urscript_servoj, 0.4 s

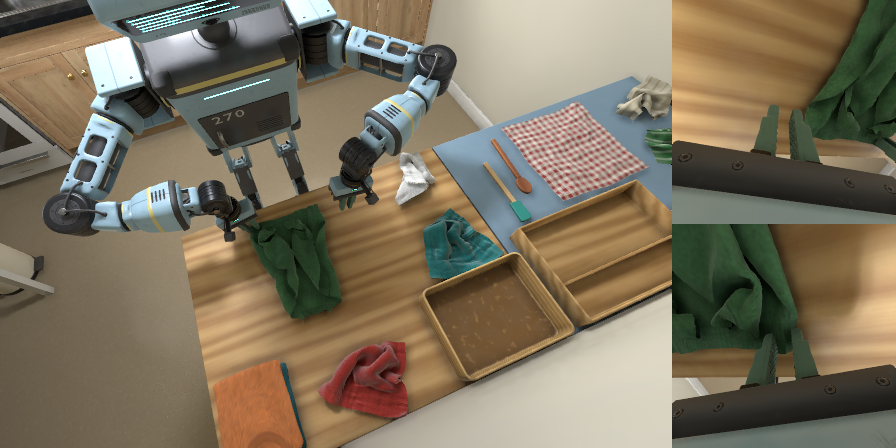R joints 95 43 -100 128 65 -68 89, 337 -111 818, 0 22 -98, -1 -98 -22, 18. L joints 111 50 -99 118 87 -72 68, 425 179 898, -1 -17 -99, 0 -99 17, 14. Torso joints 436. Base. Camera 888 6 1704, -45 13 -88, 37 93 -5
servoj([1.6563, 0.7523, -1.7518, 2.2399, 1.1419, -1.1909, 1.5512]) # right
rq_move(212) # right
servoj([1.9304, 0.8673, -1.7297, 2.0633, 1.5239, -1.2568, 1.1889]) # left
rq_move(222) # left
set_torso([0.436])
set_base([0.000, 0.000, 0.0000])

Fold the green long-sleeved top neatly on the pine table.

servoj([1.6562, 0.7450, -1.7547, 2.2375, 1.1380, -1.2042, 1.5580]) # right
rq_move(233) # right
set_base([0.000, 0.000, -0.0001])
